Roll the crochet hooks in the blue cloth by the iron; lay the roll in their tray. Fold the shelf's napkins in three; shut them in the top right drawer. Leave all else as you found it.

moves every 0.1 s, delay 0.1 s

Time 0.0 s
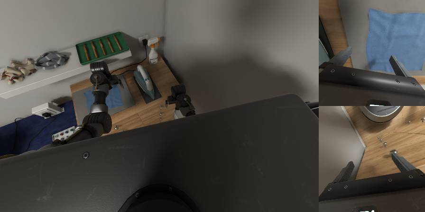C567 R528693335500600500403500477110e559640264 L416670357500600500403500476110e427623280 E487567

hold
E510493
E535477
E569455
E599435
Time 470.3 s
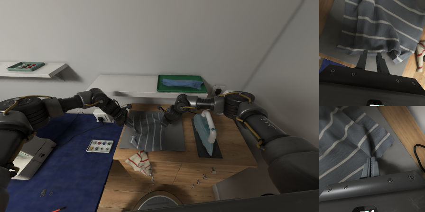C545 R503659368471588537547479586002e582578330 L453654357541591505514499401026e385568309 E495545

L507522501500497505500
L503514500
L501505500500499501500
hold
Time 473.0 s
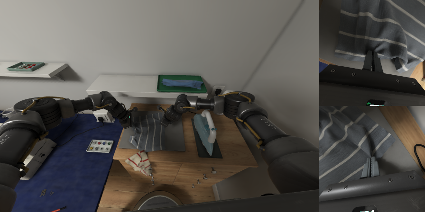C545 R503659368471588537547479586002e582578330 L456661358534594507519501402002e393571313 E495545

L500503500499501500497
hold
hold
L500503500500500500504
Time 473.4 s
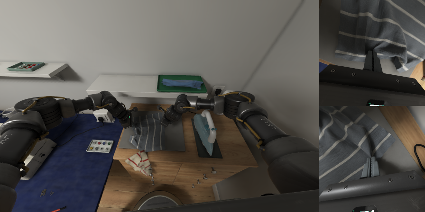C545 R503659368471588537547479586002e582578330 L456661358534594506518500402002e393571313 E495545

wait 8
R500500501 L499499502502500500500
R500500502501500500500 L498495506504500500500
R500499503502499499500 L498492511507500499500
R501498503503498499500 L499490513509500499500
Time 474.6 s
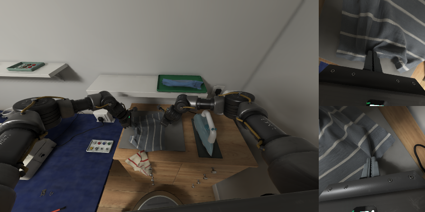C545 R503659369471588538546478586002e582578330 L455660360534594510518504402002e392570312 E495545

R500498503503498499500 L498493514509500500500
R501498504503498498500 L499496516509500500500
R500499505503497498500 L499498518509500500500
R500499506503497499500 L499499519509499499500
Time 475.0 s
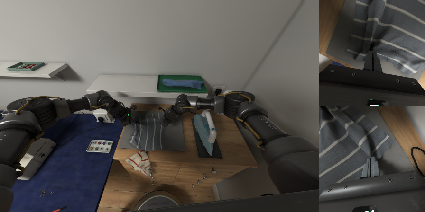C545 R504658370472587541543474586002e582577330 L455657366534592522518516403002e390571312 E495545

R500499506502497499500 L499499520509499499500
R501498506502498499500 L499499519508500500500
R501498505502498499500 L500499516507500500500
R501499504502498499500 L501500512505500500500
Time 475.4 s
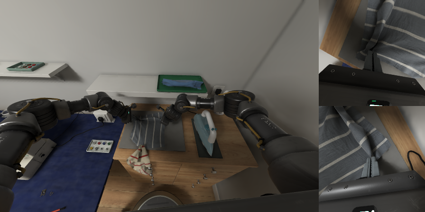C545 R504658372471586542540471587002e582577331 L454657373535588531519526405002e390572311 E495545

L500500507503499500500
hold
L500500499501500500500
hold
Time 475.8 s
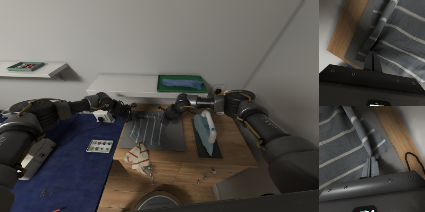C545 R504657373471586543538469587002e582576330 L454657376534587536519531407002e390572311 E495545

hold
hold
hold
R500500500
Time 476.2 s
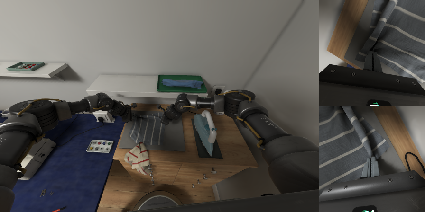C545 R504657373471586543538469587002e582576330 L455657376534587536519531407002e390573311 E495545

hold
hold
hold
R500496497501500500500 L500495498
R500491494 L500491495501500500500
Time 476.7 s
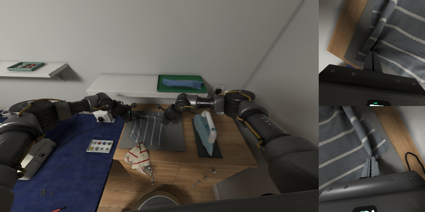C545 R504657373471585543538469587002e582576330 L455656376534587536519531407002e389572311 E495545

R500486492502499499500 L500486491502500500500
R499484490503498499500e502486503 L499484489503500501500
R499482488503498499500e502485503 L499482488503500501500
R499481488502499499500e501489502 L499481488503500501500
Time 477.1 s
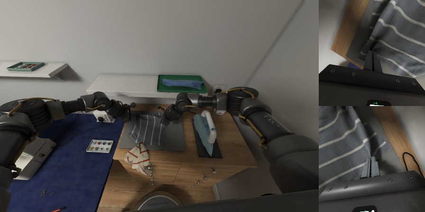C545 R504651370471584545536466587002e583573331 L454651373534586539519534408002e386570310 E495545

R499481488502499498500e499491502 L499481488
R499481488502498498500e500488503 L499481489501501500500
R499481488500497499500e501486502 L500482488500502500500e491486497
R499482488498496500500e503486502 L500482487499503500500e492486496
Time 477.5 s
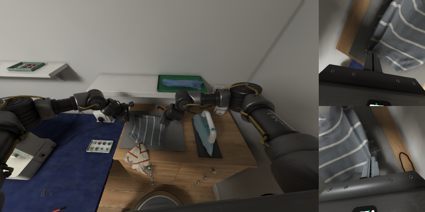C545 R503643364471584547533463587002e583567332 L454642367534585540518536409002e381564307 E495545

R499482487498496500500 L499481487498503499500e492486496
R499481487498496500500 L499482487498503499500e492485496
R499481487498496500500 L499481488498503499500e493487496
R500482487497496500500 L499482487498503500500e493488496
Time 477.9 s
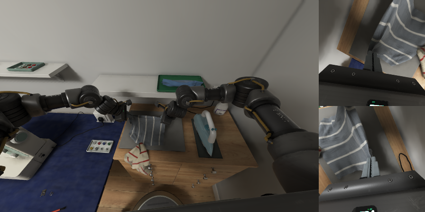C545 R503635359468585542528466590002e585561333 L454634362537585537514534407002e377558305 E495545

R500482487497496500500 L500481487498503500500
R499481488498496500500 L500481487497503499500
R499482488498496500500 L499481488498503499500
R499483488498496500500 L499483488498503499500
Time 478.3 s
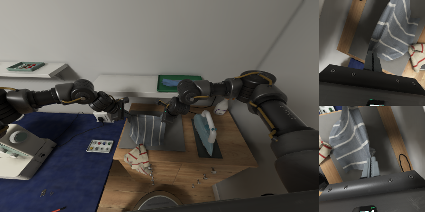C545 R502627353466586538523469592002e586555333 L453626356539586532510531405002e374553303 E495545

R500486490498496500500 L499486491498503500500
R500489493 L499490493
R500494496499499500500 L500494497499501500500
hold
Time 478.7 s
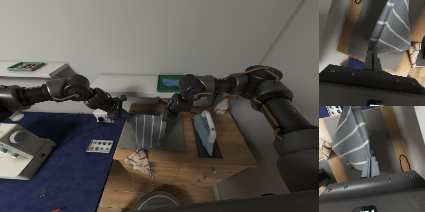C545 R502623350464587535520470594002e587552333 L453622353540587530508529405002e373551303 E495545

L500500500
hold
hold
hold
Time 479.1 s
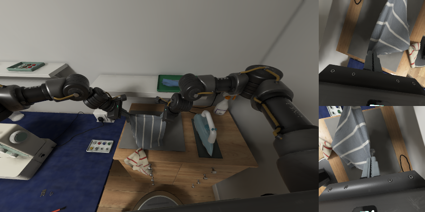C545 R502623350464587534519471594002e587552333 L453622353540587529508529405002e373550302 E495545

hold
hold
hold
hold
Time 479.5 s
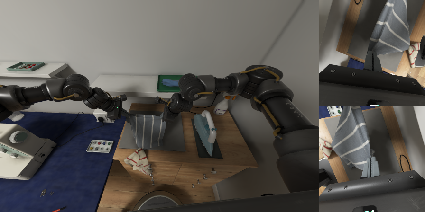C545 R502623350464587535519471594002e587552333 L453622353540587529508529405002e373550302 E495545

hold
R500495495499499501500 L500495495499501500500
R500490489498498501500 L499490489
R500484483497498500500 L499484483497502500500
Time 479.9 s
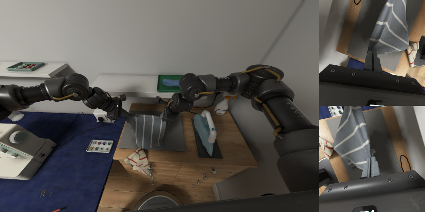C545 R502621348463587533518472594002e587550332 L453620351541587528507528404002e372549301 E495545

R499481479496498500500 L499481479496503500500
R498479476495497501500 L498479477495503500500
R498478476495497501500 L498478475495503500500
R499478475494496501500 L499478475494504500500
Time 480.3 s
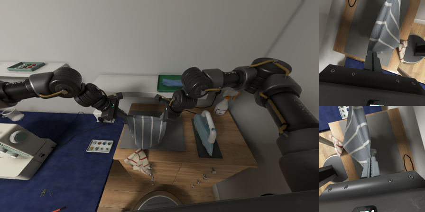C545 R502612339461588526515478596002e588544332 L452612342542588521503522402002e370543299 E495545

R499480475493495500500 L499479475493504500500
R499480476493495500500 L499480476493505500500
R498481476493495500500 L499481477493505500500
R499484480494496501500 L499485480494504500500e498486495
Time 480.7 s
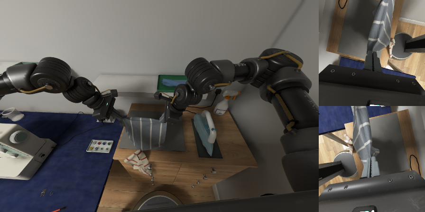C545 R501605330460590517510486599002e588539331 L452604333543590512497514401002e368539297 E495545

R499489485496497501500 L499489485495503500500
R500494493 L500494492
L500498498
R500500500
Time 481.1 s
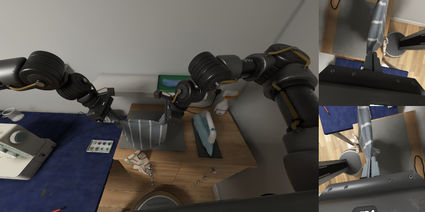C545 R501601325458590511506491599002e588535331 L452600328543590505494508401002e367535295 E495545

hold
hold
hold
hold
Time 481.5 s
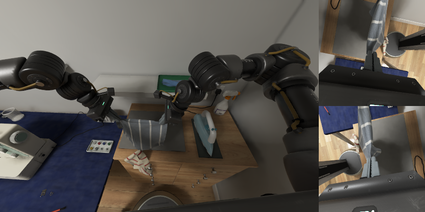C545 R501601325458590511506491599002e589535331 L452600328543590505494508401002e367535295 E495545

R500500500
hold
hold
hold
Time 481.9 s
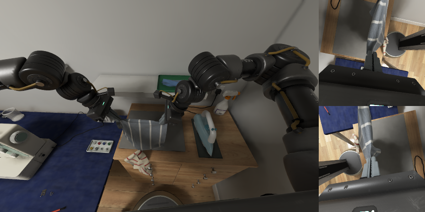C545 R501601325458590511506491599002e589535330 L452600328543590505494508401002e367535295 E495545

hold
hold
hold
hold
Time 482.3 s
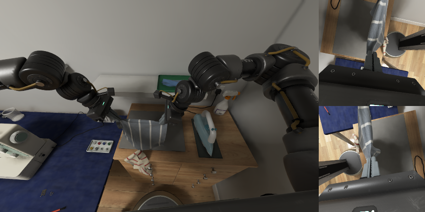C545 R501601325458590511506491599002e588535331 L452600328543590505494508401002e367535295 E495545

hold
hold
hold
hold
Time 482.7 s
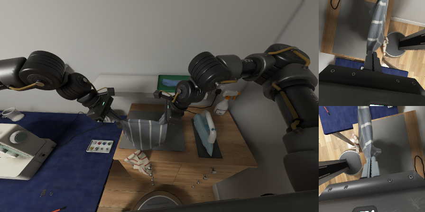C545 R501601325458590511506491599002e588535331 L452600328543590505494508401002e367535295 E495545

hold
hold
hold
hold
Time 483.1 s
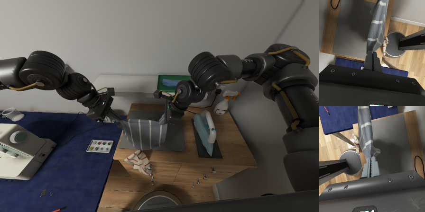C545 R501601325458590511506491599002e588535331 L452600328543590505494508401002e367535295 E495545

hold
hold
R500501500
R500504502501500500500 L500504501501500500500
R500509504502501500500e498501500 L500510504503499500500
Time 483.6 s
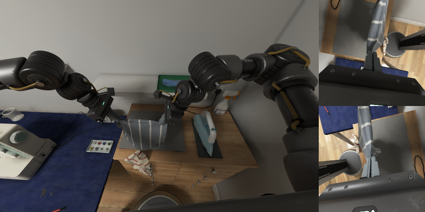C545 R501601325458590511506491599002e588536331 L452600328543590505494509401002e367535295 E495545

R501513507504502499500e497505502 L500515507505498500500
R501516509506502499500e495509503 L500517510506497500500
R501517511507503499500 L501518511506497500500
R501517513507503499500 L501518512507497500500
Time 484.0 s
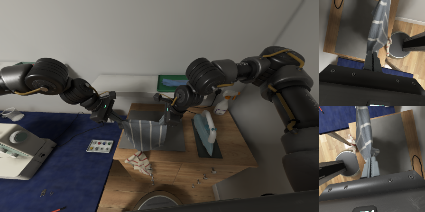C545 R501607328460590518509484598002e587539332 L452607331543589513497516401002e367540296 E495545

R501516514507502499500 L501517514507498500500
R501516515507502500500 L501516515507498500500
R501514516507502499500 L501514517508498500500
R502514518508502499500 L501513518508499500500
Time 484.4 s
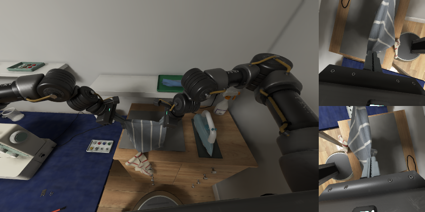C545 R501613333461588527512476596002e585543333 L452613336542588521500524403002e367544297 E495545

R501513519508501499500 L501513519508499500500
R502513520508502499500 L501512520508498500500
R502512520508502499500 L501512520508498500500
R502512520508501499500 L501512520508498500500
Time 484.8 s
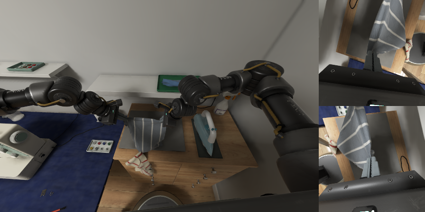C545 R502619342464585539514464592002e584550333 L453619345542585533502536407002e368551298 E495545

R501513519508501499500 L501513519508499500500
R502513519508501499500 L501513518508499500500
R501513518508501499500 L501513518508499500500
R501513518508501499500 L501514518508500501500
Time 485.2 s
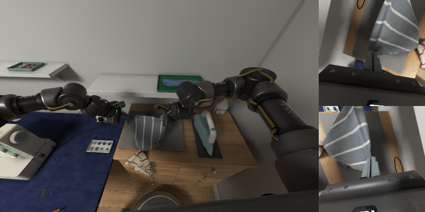C545 R502624349465581547514455588002e584555333 L453624352541581542503545411002e369556299 E495545

R501514517508500499500 L501514517508500501500e502513501
R502514517508500499500 L501514517509500500500e501514499
R502514517508500499500 L501513517509500500500
R501513517508500499500 L501513518508500500500
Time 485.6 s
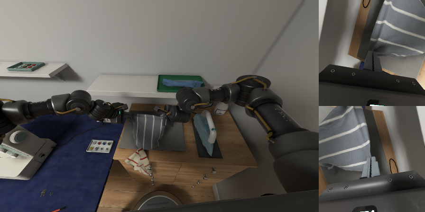C545 R503631358467575557514444582002e586564332 L453631361540575552503556417002e370564299 E495545

R501512518508500499500 L501512518508500500500
R501511519508499499500e506511496 L502511518508500500500
R501510519507498499500e507509496 L502510519508501500500
R501509519507498499500 L501509520507502501500
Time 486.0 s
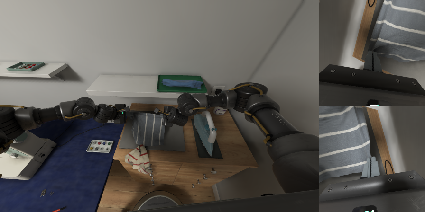C545 R503635365468570564513436576002e587568331 L454635367540570559503564423002e371569299 E495545

R502508520507498499500 L501509520507502501500
R502508520507498499500 L501508520507502500500
R501507520506498499500 L501508520507502500500
R501507519506498499500 L501506519506502500500
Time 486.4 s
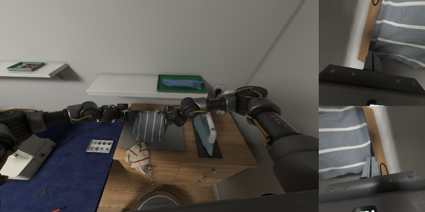C545 R504639373468564570509429570002e590572330 L455639376542564565500571430002e374574300 E495545

R501505516505498499500 L501505516505501501500
R501503511504498499500 L501503512504501501500
R500500506
R500500502501500500500 L500500501
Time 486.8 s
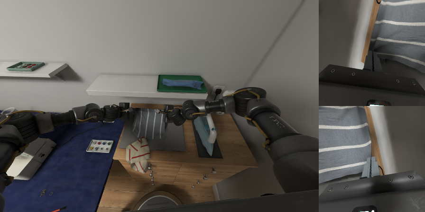C545 R504642380467559573506424564002e590573329 L455641383543559568498576435002e377577301 E495545

hold
R500500499
hold
hold
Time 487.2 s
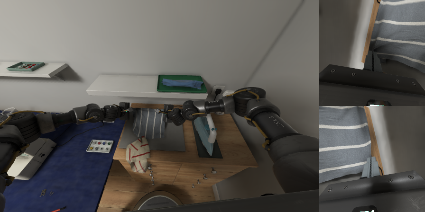C545 R504641381467559574506424564002e590573329 L455641383543559568498576435002e377578301 E495545

hold
hold
L499500500501500500500
hold
L500500500
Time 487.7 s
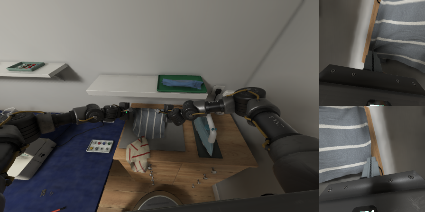C545 R504641380467559574506424564002e590573329 L455641383543559569498577436002e377578301 E495545

hold
R500501496498500500500 L500500496498500500500
R500502492496500501500 L499502492495499500500
R500503487493501501500 L498503487492499500500
R500504484491501501500 L498504484490499500500
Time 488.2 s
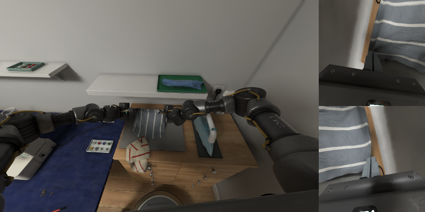C545 R504642379466561572507425566002e590573329 L455642382542561567498575433002e376577301 E495545

R500504481489501501500 L498503482490499500500
R500504481489501501500 L499504481489499500500
R499503481488501501500 L499504480487500501500
R499503480487500501500 L499503480486500501500
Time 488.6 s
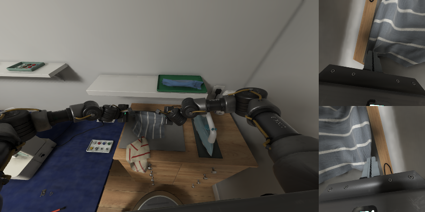C545 R504643372466570563509436576002e590573329 L454643375542570558500564423002e375574301 E495545

R499502479486500501500 L499502480486500500500
R499502479486500501500 L499502479486500500500
R499502480486500501500 L498501480486500500500
R499502480486499501500 L498502480486500501500
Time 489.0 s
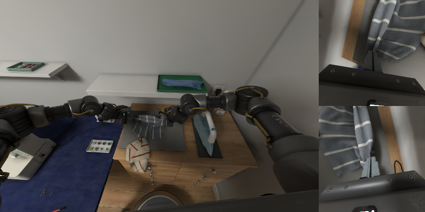C545 R503644363465580549510452587002e589571330 L454644366542580543499548412002e376570302 E495545

R499503481487499501500 L499504481487501501500
R499505481488498501500 L499505481488502501500
R499508482489497501500 L499507482489503500500
R499508482489497501500 L499507483490503500500
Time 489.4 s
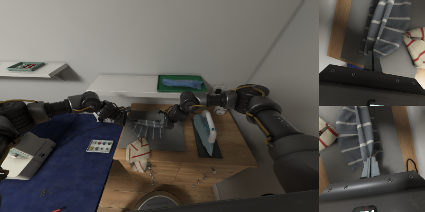C545 R503646355463587533510468594002e589570330 L453646358541587527498531405002e377567304 E495545

R499507485491498501500 L499507485491502500500
R499505490493498500500 L499506489493502501500
R500503494496499500500 L500504494
L500501498
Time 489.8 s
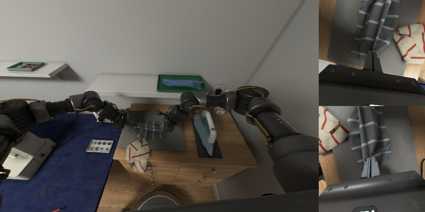C545 R502649349461590519506482598002e589571330 L453649352542590514494518402002e379567305 E495545

L499500499499500500500
R500500500
hold
hold
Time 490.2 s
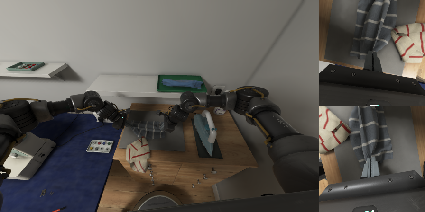C545 R502649348460590519506482598002e589571330 L453649351542590513494517402002e379567305 E495545

hold
R500501497498500500500 L500501497499500500500
R500503493496500500500 L499503493497500500500
R500505489495500500500 L499505490495500500500
R500506488494500500500 L499506488493500501500
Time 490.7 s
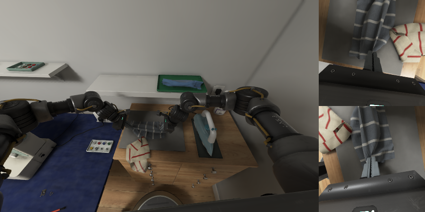C545 R502651346460591515507487599002e589572330 L452650349542590509494513401002e379568305 E495545

R500508488492500500500 L499508488492500501500
R500509488492500501500 L499509488492500501500
R500510489491500501500 L499510489491500501500
R500509490491500500500 L499510490491500501500
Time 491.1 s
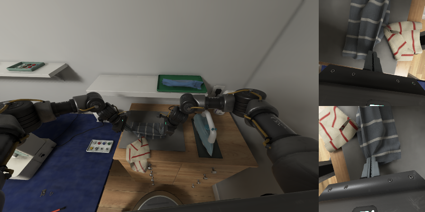C545 R502654342459591506507496600002e589574329 L452654345541591500494503400002e380568306 E495545

R500508492492499500500 L499508493492500500500
R500507494494499500500 L499506494494500500500
R501504497497500500500 L500503497
L500501499
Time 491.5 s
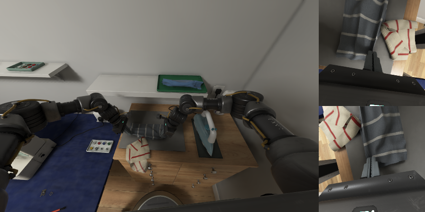C545 R502657339459591496506507600002e588576329 L452657342541591491494493400002e383570307 E495545

hold
hold
R500500500
hold
